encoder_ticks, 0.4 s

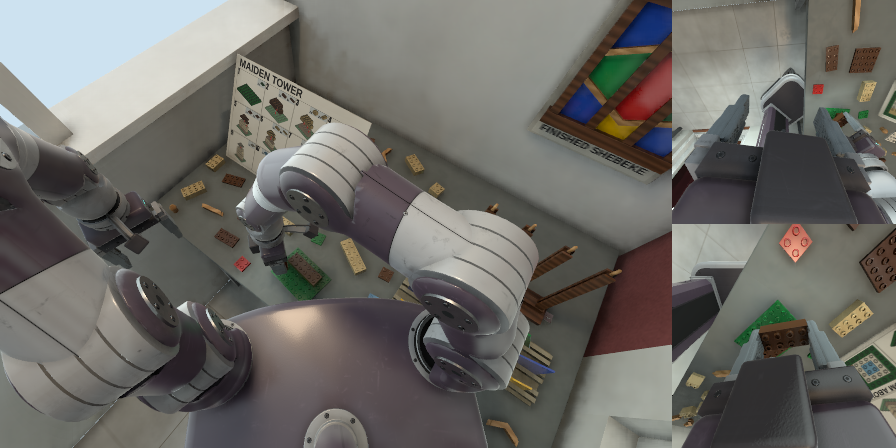R joints -52 24 46 81 1 28 -50, 302 119 76, 1 1 -100, 98 19 1, 62. L joints 35 -2 22 124 1 36 -1, 280 343 222, 0 -1 -100, 57 -82 1, 94. Torso joints 687. Base. Camera 5 -2 784, 47 -3 -88, -6 -100 0
1460,2317,2572,2971,2054,2370,1484,62,2449,2029,2298,3461,2057,2453,2037,94,687,0,0,2048

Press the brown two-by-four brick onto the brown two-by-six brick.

1439,2209,2660,3089,2050,2277,1179,53,2449,2028,2295,3461,2056,2457,2037,94,685,0,0,2048
